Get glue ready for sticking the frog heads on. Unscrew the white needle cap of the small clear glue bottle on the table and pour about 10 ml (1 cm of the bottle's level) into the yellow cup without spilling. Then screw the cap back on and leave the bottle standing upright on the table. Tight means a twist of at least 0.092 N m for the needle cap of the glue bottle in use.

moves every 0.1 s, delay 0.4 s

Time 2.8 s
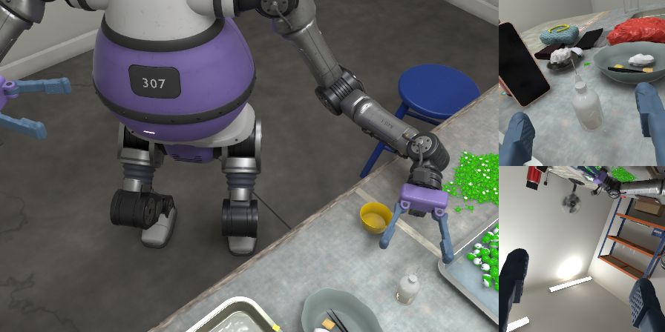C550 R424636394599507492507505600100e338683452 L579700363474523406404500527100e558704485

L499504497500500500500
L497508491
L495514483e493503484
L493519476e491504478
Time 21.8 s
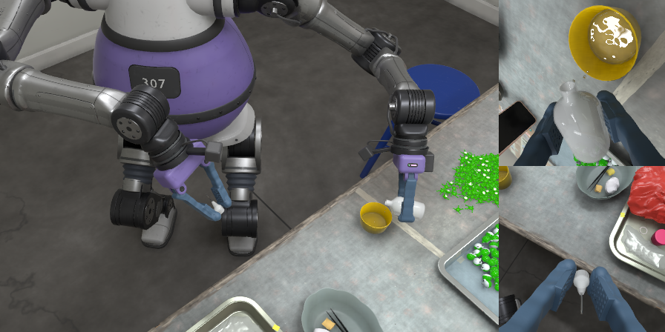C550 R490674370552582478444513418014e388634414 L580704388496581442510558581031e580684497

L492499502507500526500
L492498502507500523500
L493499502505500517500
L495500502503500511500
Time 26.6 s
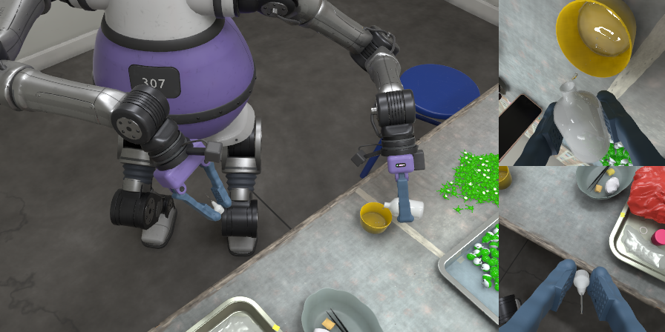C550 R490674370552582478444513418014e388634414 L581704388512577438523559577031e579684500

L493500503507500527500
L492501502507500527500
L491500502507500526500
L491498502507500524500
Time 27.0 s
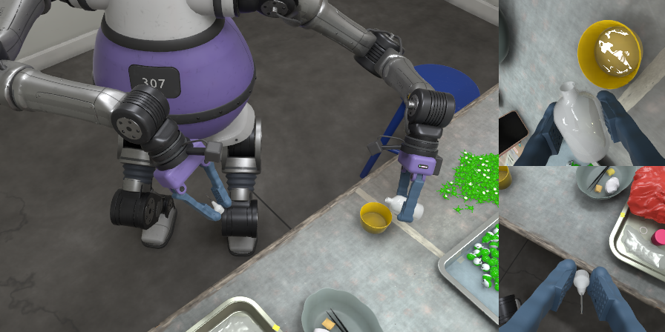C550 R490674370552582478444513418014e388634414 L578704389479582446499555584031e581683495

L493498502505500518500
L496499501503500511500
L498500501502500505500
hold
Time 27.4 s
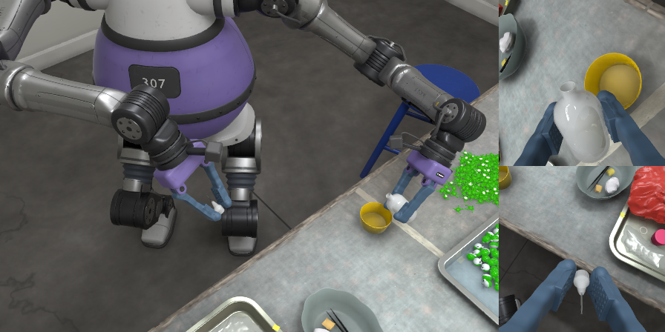C550 R490674370552582478444513418014e388634414 L575704390448572454479542589031e580685489

hold
hold
hold
hold
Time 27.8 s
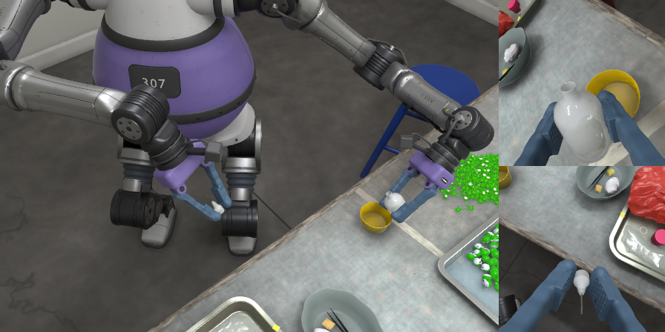C550 R490674370552582478444513418014e388634414 L573703390437565457474534590031e580685487

hold
hold
hold
hold
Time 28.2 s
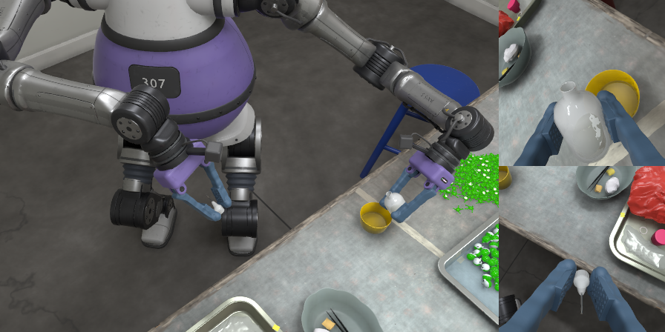C550 R490674370552582478444513418014e388634414 L573703390437565457474534590031e580685487

L497495499501502500500
L492490497502505500500
L479486492503507499500
L468485488503507499500
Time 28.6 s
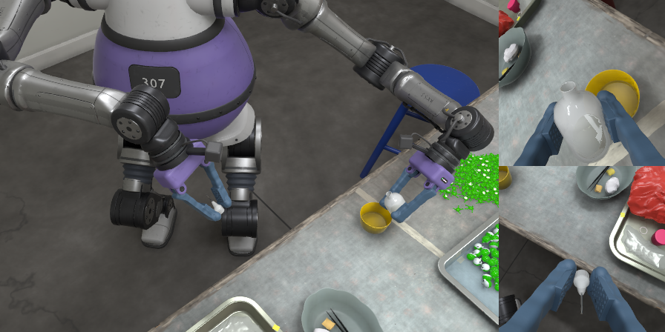C550 R490674370552582478444513418014e388634414 L573703390437565457474534590031e580685487

L461486485503507499500e502496478
L458487484502506500500
L456489483502506500500
L456491484502505500500
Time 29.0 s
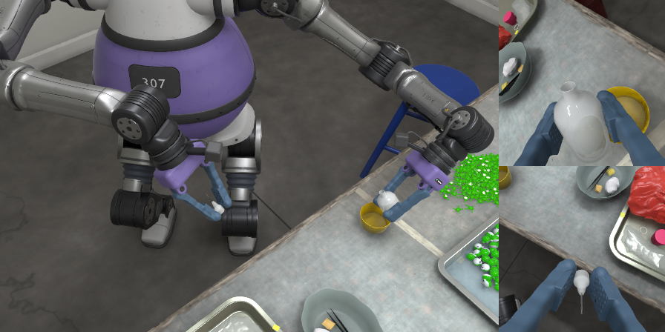C550 R490674370552582478444513418014e388634414 L566699388435567465481531593031e582683483

L455492484502505500500
L455493484502505500500e489502469
L455494484502504500500e485505468
L454496485501504500500e483505468
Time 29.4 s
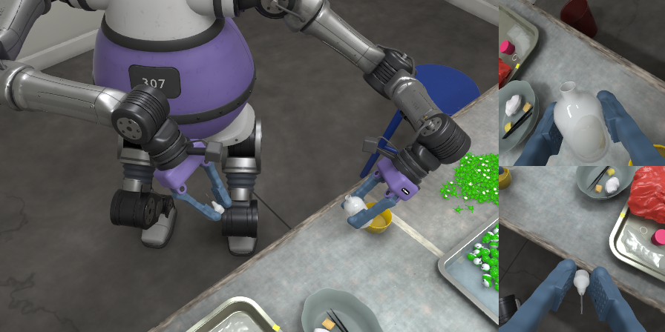C550 R490674370552582478444513418014e388634414 L548693380433569474491527596031e583680472

L454497486501505500500e480506468
L454497486502505500500e477506468
L454499488502505499500e475505469
L456501491502505499500
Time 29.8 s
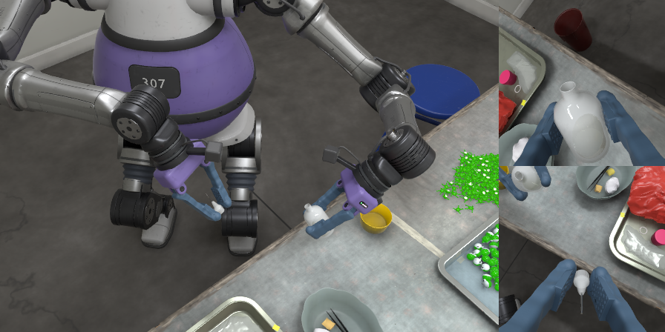C550 R490675370552582478444513418014e388634414 L528691373432571482498523597031e579680459

R501502499 L462502494502505500500
R503505499 L470503497502505500500
R504507498 L480503499501503500500
R504507498 L488502500500502500500
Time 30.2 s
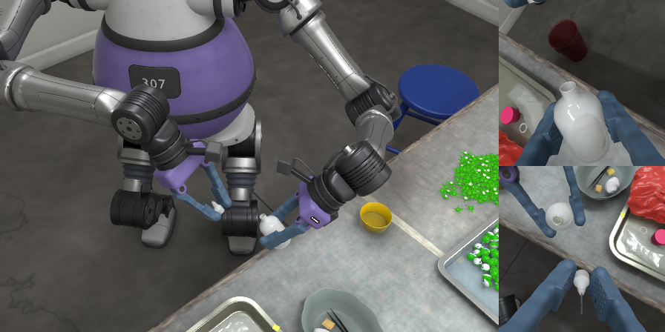C550 R490674370552582478444513418014e388634414 L507690367431572490507520598031e569683444

R504506498 L495501500500501500500
R503505498
hold
hold
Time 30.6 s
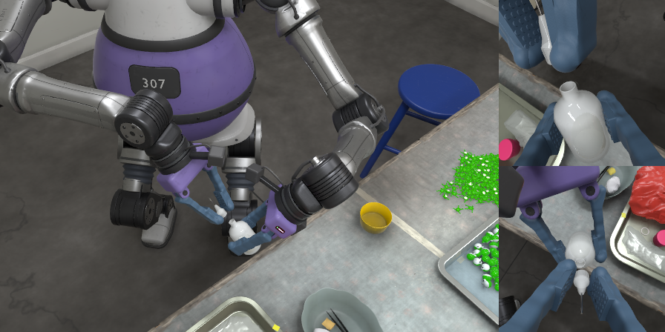C550 R491677369552582478444513418014e389635414 L496691366431572496513518598031e561684437

hold
R501501500
R502502500
R502503499
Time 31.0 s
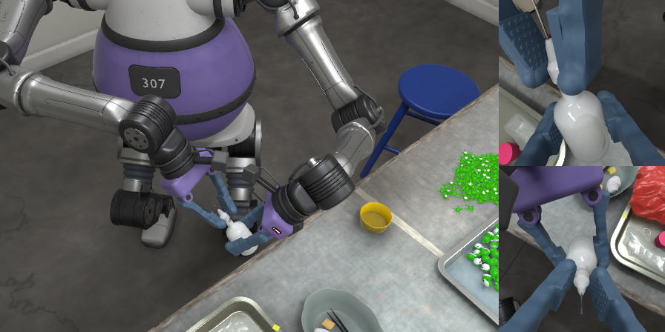C550 R492678369552582478444513418014e391636414 L495692366431572496513518598031e561684436

R502503499
R502504499
R502504499
hold
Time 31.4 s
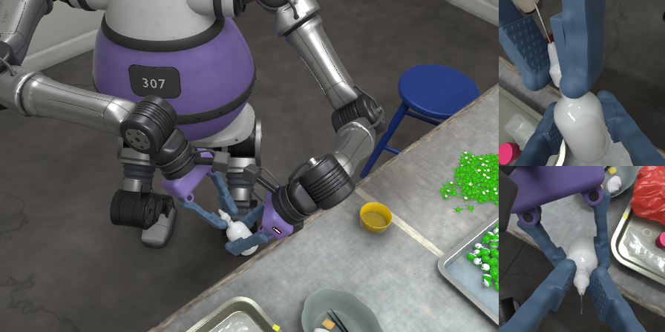C550 R493679368552582478444513418014e391636414 L495692366431572496513518598031e561684436

hold
R500500500
hold
R500500500501502499500
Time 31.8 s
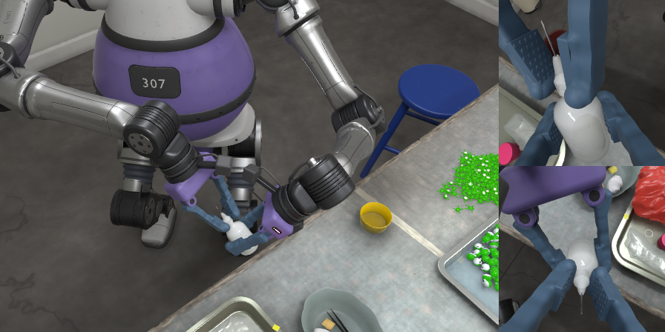C550 R494681368552582478444513418014e392637414 L495692366431573496513518598031e561684436

R500500500506510497500 L500500500499498501500
R500500500512519494500 L500500500498497501500
R500500500519530491500 L500500499497495502500
R500500499524538489500 L499500498496493502500
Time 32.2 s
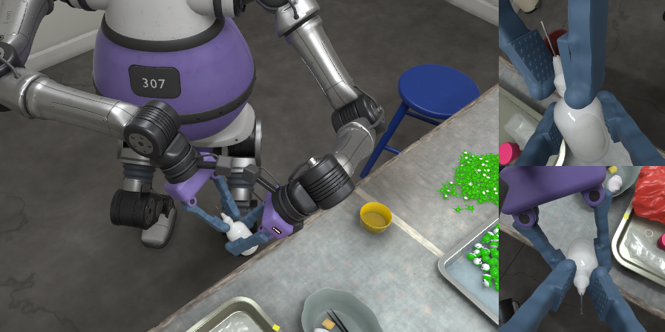C550 R494681368552582478443514419014e392637414 L495692366431573496513518598031e561684436

R501500500526541489500 L500500499496493502500
R501500500526542488500 L500500499496493502500
R501500500526542488500 L500500498496493502500
R501500500526542488500 L499500499496493502500
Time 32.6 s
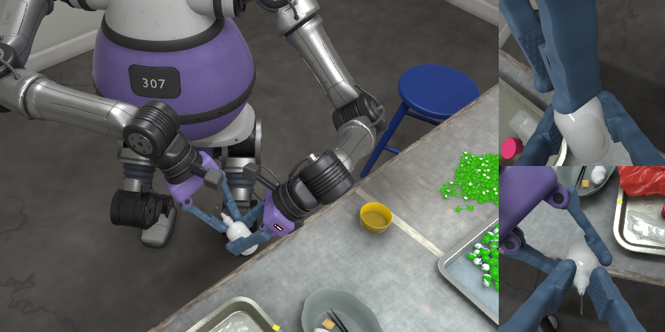C550 R493681368552582478422536449014e392638414 L495692366430571489507522597031e562685438

R501500500526541488500 L499500499496493502500
R501500500526542488500 L499500499496493502500
R501500500525542488500e501507501 L499500499495493502500e499508511
R501500500525542488500 L499500499495493502500
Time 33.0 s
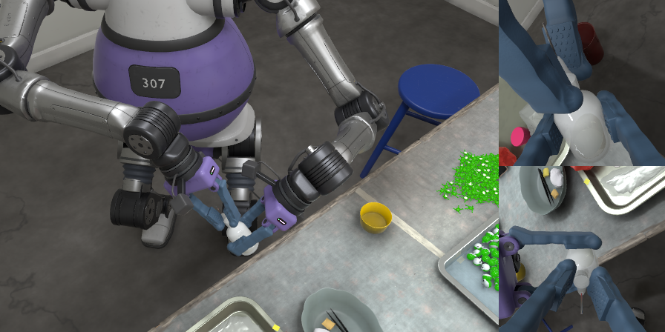C550 R494681368552583478420556523014e393639415 L495691365430568477496528596031e564687443

R501500500526542488500 L499500499496493502500
R501499500526542488500 L499500499496494502500
R501500500526542488500 L499500499496494502500
R501500500525541488500 L499501499496493501500
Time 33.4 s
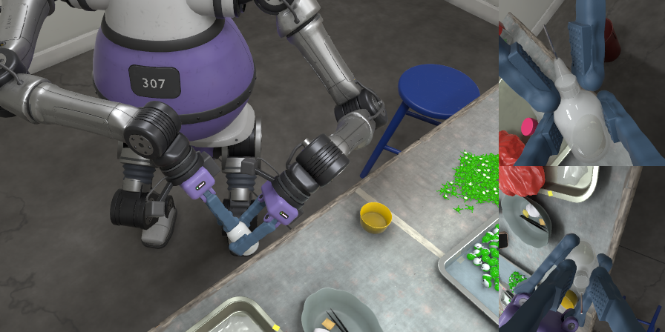C550 R494681368552583478465544583014e393641415 L495691364431564465484534593031e565690448

R501500499526542488500 L499501499496493502500
R501499499526542488500 L500500499495493502500
R501499499525542488500 L500500499495493501500
R501500499525542488500 L499500500496493501500
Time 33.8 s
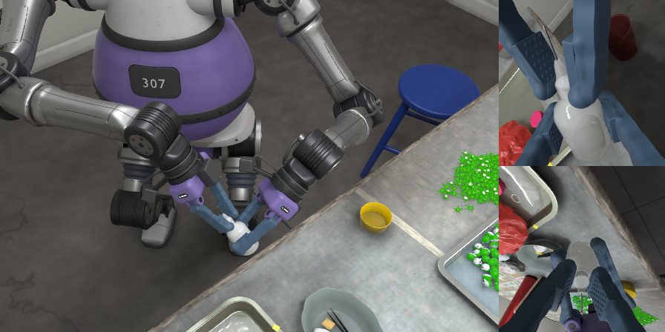C550 R494681368552583478530506595014e393643415 L495691364434559454474539588031e565693453

R500500499526542488500 L499501500496493502500
R500500499526542488500 L499500500495494502500
R501500499526542488500 L500500500495494502500
R500500499526542488500 L500500500495493502500
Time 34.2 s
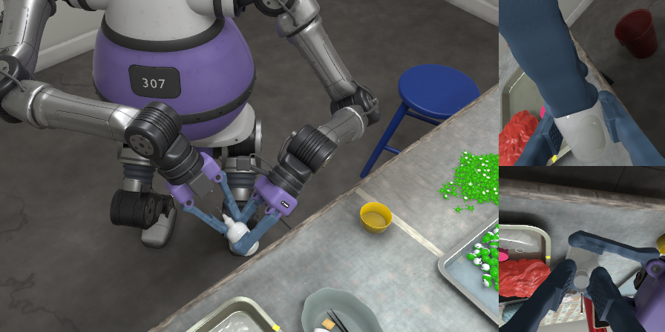C550 R494681368552583478578465553014e394645415 L496691363438554443463544582031e564696458

R500500499526542488500 L500500499495493502500
R500500499526542488500 L500500499495494502500
R500500499526541488500 L500500500496493502500
R500500499526541488500 L500500500496493502500
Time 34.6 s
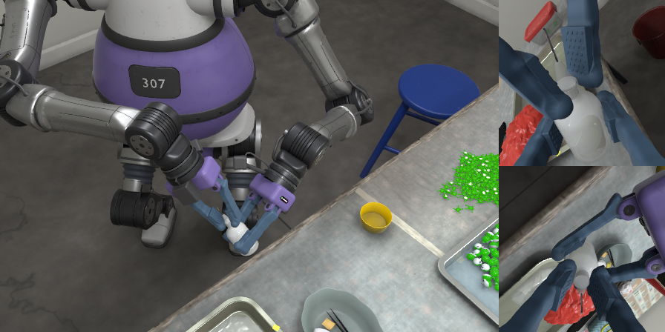C550 R494681368552583478580444479014e395648416 L496690363443548433453548574031e561699463

R500500499524539489500 L500499499495494502500
R500500499522536490500e504510503 L501499499496494501500
R500500500518529491500 L501499500497495501500
R501500500514521494500 L500500500497496501500
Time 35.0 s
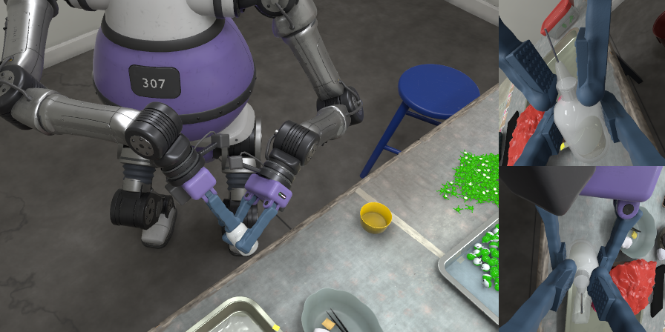C550 R494681368552582478537455418014e395651417 L496690362450542424444551565031e557703467

R501500500507512497500
hold
hold
R500500500501500500526
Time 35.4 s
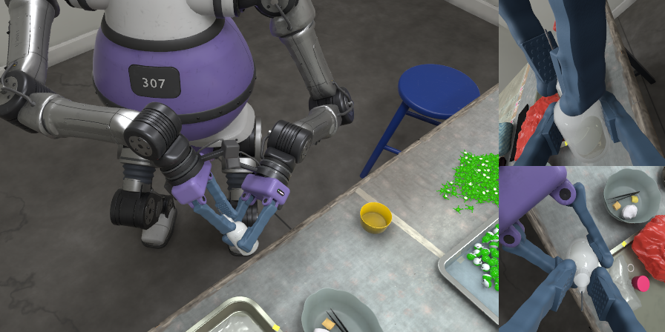C550 R494681368552582478487482403014e397655418 L496690362455537419439554558031e552706471

hold
hold
hold
hold
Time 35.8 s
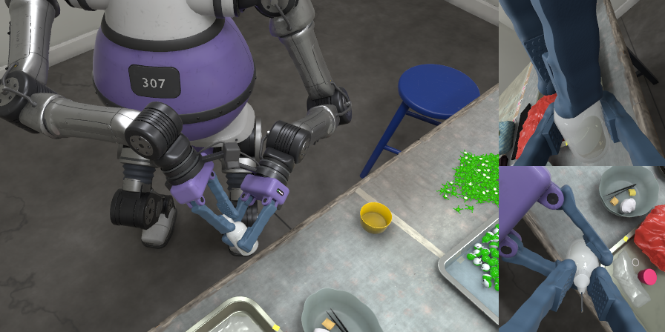C550 R494681368552582477481485403014e397655418 L496690362455536418438554557031e551707472

hold
R499498500500500500520
R494492503
R488484507
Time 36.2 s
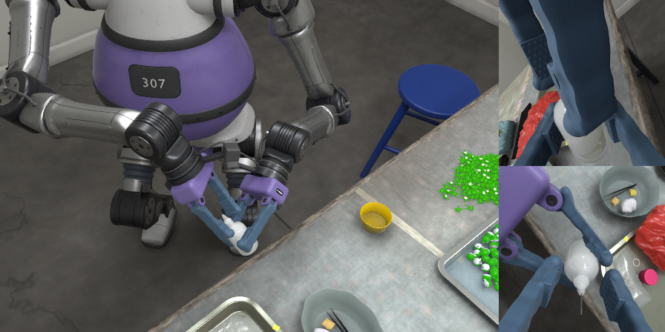C550 R494681368552583478481486403040e397655418 L496690362456536418438554557031e551707472

R479476513 L502501499500499502500
R473472519 L507502498501497503500
R473477523 L518501497501496506500
R476485523 L529500497501495508500
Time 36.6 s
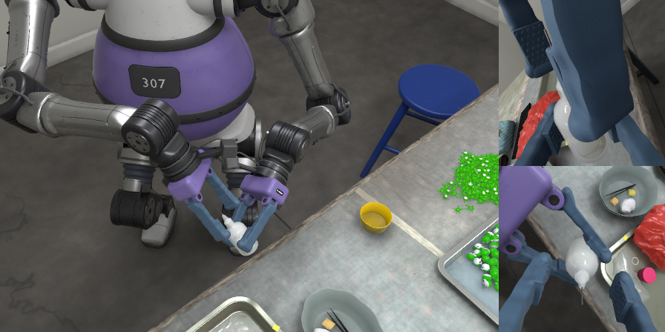C550 R492679369552583478481486403060e396655418 L496690362456536418438554557031e551707472

R483493518e485508503 L540498496502494509500
R490497511e495513504 L546496495502494509500
R496500505 L548495495502494508500
L548495495501494507500
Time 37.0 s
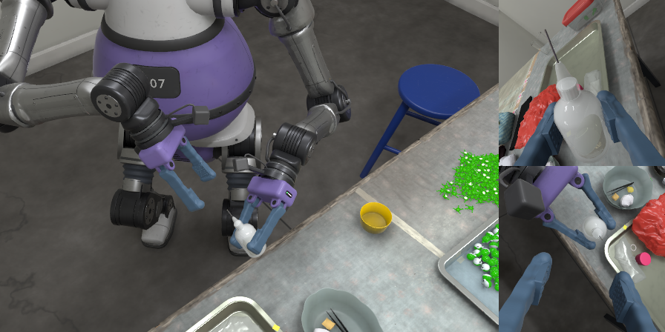C550 R481668377552582477481485403060e385653417 L502690361457533416432549554031e551707474

L548495495501495507500
L548496495501495507500e515490506
L548498494502495507500e512492504
L548499493502495507500
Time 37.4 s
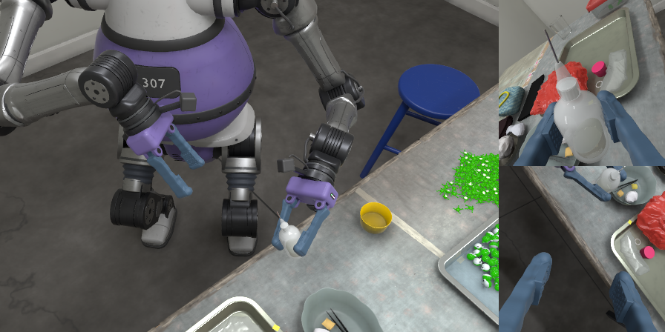C550 R477667381552582478481486403060e380656418 L522689359461530413421537549031e559703479

L548502492502494508500
L547505491501494508500
L545510490501494508500
L543516488502493509500
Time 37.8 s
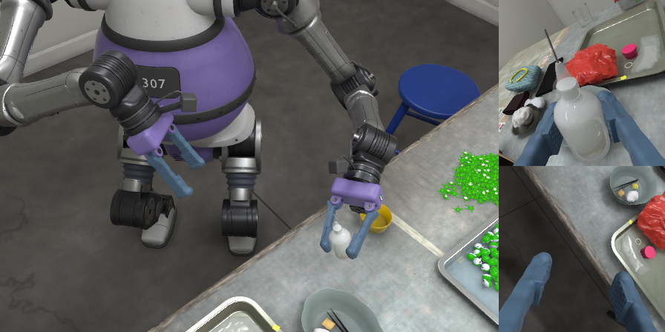C550 R477667381552583478481486403060e381656418 L544687357464528411414527544031e567699482

L535525487503493510500
L525530488502493509500
L515531491501494507500
L507530494501496505500e485510493
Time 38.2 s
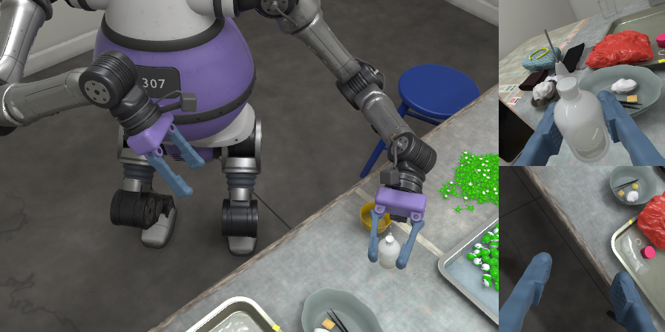C550 R477667381552583478481486403060e381656418 L564690353468526409408514536031e570696481

L503525496e487508494
L501519498501499501500e492506496
L500512499
L499508500
